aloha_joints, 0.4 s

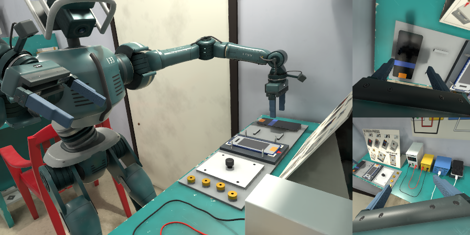R joints 57 62 -16 141 -100 88 33, 395 -195 1112, 70 40 -59, 52 -85 4, 110. L joints 105 66 -118 64 -78 77 -5, 492 548 877, 5 -1 -100, -1 -100 1, 86. Torso joints 332. Base. Camera 810 -392 1234, -64 68 -35, 75 65 -10
[1.831, 1.159, -2.061, 1.122, -1.354, 1.341, -0.092, 0.78, 0.990, 1.075, -0.279, 2.458, -1.749, 1.527, 0.581, 1.00, 0.332, 0.000, 0.000, 0.000]

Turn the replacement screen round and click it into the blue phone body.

[1.753, 1.099, -2.062, 0.986, -1.318, 1.348, -0.171, 0.78, 0.989, 1.075, -0.278, 2.458, -1.748, 1.527, 0.580, 1.00, 0.332, 0.000, 0.000, 0.000]
